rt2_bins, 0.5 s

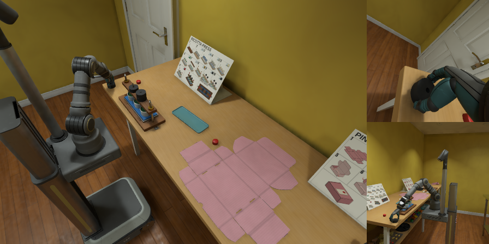R 352 466 896, 0 0 -100, 60 80 0, 47, tips 13 9 105, 20 68 105, 6 70 105. Base. Camera 47 -860 1780, 40 58 -71, 82 -57 0

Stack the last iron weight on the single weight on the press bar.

0 129 127 135 128 128 128 156 128 130 127 128 123 127 128 124 127 128 128 128
